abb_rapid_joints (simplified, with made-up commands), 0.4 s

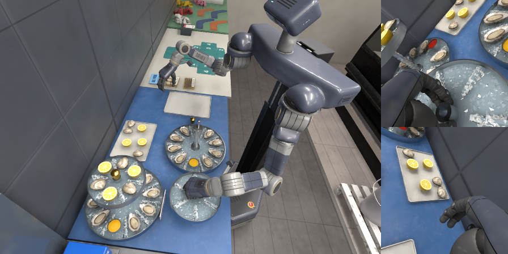R joints 97 52 -68 110 71 -85 -21, 393 -389 187, 0 0 -100, 94 34 0, 59, tips 15 10 124, 24 83 125, 6 83 125, -10 40 66, -21 39 60. L joints 52 26 -34 104 47 -100 -44, 447 259 128, 0 0 -100, -71 70 0, 20, tips 15 -28 124, 24 -62 125, 6 -64 125, -10 -40 57, -21 -40 52. Torso joints 609. Base. Camera 632 580 910, -27 -63 -73, -94 32 6
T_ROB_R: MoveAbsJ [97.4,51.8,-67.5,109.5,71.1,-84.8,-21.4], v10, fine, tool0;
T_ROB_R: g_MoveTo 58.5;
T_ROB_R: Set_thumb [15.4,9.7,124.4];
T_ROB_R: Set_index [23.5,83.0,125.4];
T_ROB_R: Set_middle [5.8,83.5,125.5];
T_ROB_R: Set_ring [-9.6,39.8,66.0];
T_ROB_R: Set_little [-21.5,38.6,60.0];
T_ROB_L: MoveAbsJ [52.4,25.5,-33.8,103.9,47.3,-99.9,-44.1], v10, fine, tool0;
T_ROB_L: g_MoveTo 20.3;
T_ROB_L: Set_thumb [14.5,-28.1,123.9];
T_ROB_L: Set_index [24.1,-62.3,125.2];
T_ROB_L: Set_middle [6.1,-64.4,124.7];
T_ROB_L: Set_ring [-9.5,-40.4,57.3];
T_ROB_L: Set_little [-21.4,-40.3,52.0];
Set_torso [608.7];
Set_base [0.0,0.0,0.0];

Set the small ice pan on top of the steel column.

T_ROB_R: MoveAbsJ [97.5,51.6,-67.7,109.5,70.9,-84.7,-21.6], v10, fine, tool0;
T_ROB_R: Set_index [23.5,82.9,125.4];
T_ROB_R: Set_middle [5.8,83.7,125.5];
T_ROB_R: Set_ring [-9.7,39.8,65.9];
T_ROB_R: Set_little [-21.3,38.6,60.0];
T_ROB_L: MoveAbsJ [47.0,34.2,-39.9,108.5,62.4,-107.9,-42.1], v300, fine, tool0;
T_ROB_L: g_MoveTo 5.3;
T_ROB_L: Set_thumb [17.3,-54.4,114.0];
T_ROB_L: Set_index [21.6,-48.6,120.3];
T_ROB_L: Set_middle [5.6,-51.3,118.8];
T_ROB_L: Set_ring [-10.2,-43.0,55.8];
T_ROB_L: Set_little [-21.4,-41.1,51.4];
Set_torso [609.9];
